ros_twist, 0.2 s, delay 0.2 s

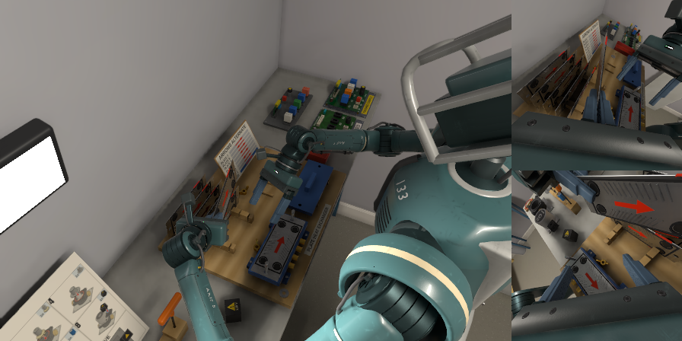R 423 26 155, 4 66 -75, 91 -34 -25, 91. L 490 137 181, 29 -80 -53, -90 -41 13, 3. Base. Camera 69 565 946, 41 -57 -71, -80 -60 2

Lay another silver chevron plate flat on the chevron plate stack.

right_twist: {linear: {x: 0.071, y: -0.009, z: 0.055}, angular: {x: 0.22, y: 0.27, z: -0.69}}
right_gripper: {position: 0.091}
left_twist: {linear: {x: -0.008, y: 0.004, z: 0.016}, angular: {x: -0.31, y: 0.30, z: 0.62}}
left_gripper: {position: 0.000}
cmd_vel: {linear: {x: 0.000, y: 0.000}, angular: {z: 0.00}}
